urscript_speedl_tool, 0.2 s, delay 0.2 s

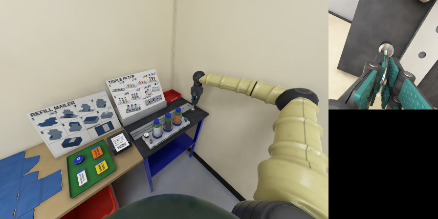R 262 539 767, 7 99 8, -73 -1 69, 7. Base. Head -16 39. Camera 1464, 0 63 78, 100 0 0

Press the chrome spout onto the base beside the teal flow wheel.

speedl(in_tool([0.221, 0.033, -0.056, 0.02, -0.01, 0.20]), a=5)
rq_move(254)
set_base([0.000, 0.000, 0.00])
set_head([0.00, 0.00])
